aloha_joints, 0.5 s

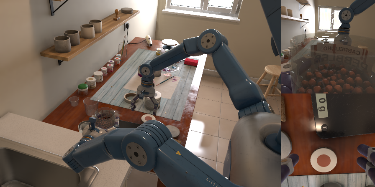R joints 138 37 85 -30 -51 -7, 555 -441 103, 2 6 -100, 100 1 2, 98, tips 0 -58 146, 12 57 147, -12 57 147. L joints 112 -19 64 107 -82 -45, 631 -168 230, 0 -100 0, -100 0 0, 34, tips 0 40 144, 12 -10 145, -12 -12 146. Torso joints 640. Camera 293 522 832, 24 -81 -53, -95 -32 5
[1.955, -0.331, 1.119, 1.872, -1.429, -0.779, 0.27, 0.000, 0.040, 0.144, 0.012, -0.010, 0.145, -0.012, -0.012, 0.146, 2.411, 0.643, 1.478, -0.524, -0.885, -0.128, 0.77, 0.000, -0.058, 0.146, 0.012, 0.057, 0.147, -0.012, 0.057, 0.147, 0.640]

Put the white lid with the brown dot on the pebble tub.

[1.956, -0.331, 1.119, 1.871, -1.429, -0.779, 0.15, 0.000, 0.019, 0.142, 0.012, 0.009, 0.138, -0.012, 0.009, 0.138, 2.287, 0.711, 1.413, -0.616, -0.828, -0.227, 0.77, 0.000, -0.058, 0.145, 0.012, 0.057, 0.147, -0.012, 0.057, 0.147, 0.640]
